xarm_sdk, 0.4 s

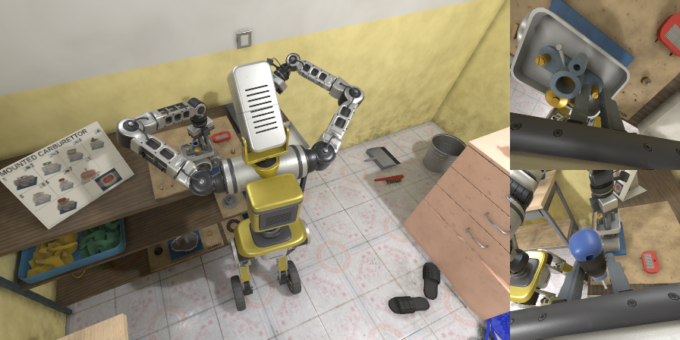R 415 -86 353, -23 80 -55, 96 27 -1, 32. L 390 187 174, 0 0 -100, 47 -88 0, 16. Base. Camera -554 189 1057, 63 -16 -76, -27 -96 -1
right.set_servo_cartesian([415.3, -86.5, 353.0, -178.6, -56.6, 104.3])
right.set_gripper_position(251)
left.set_servo_cartesian([389.7, 186.5, 173.9, -180.0, 0.1, 28.0])
left.set_gripper_position(126)
base.move(0.0, 0.0, 0.0)

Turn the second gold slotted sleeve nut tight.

right.set_servo_cartesian([415.2, -86.5, 353.1, -178.6, -56.6, 104.3])
right.set_gripper_position(174)
left.set_servo_cartesian([389.3, 186.9, 174.1, -180.0, 0.1, -22.3])
left.set_gripper_position(3)
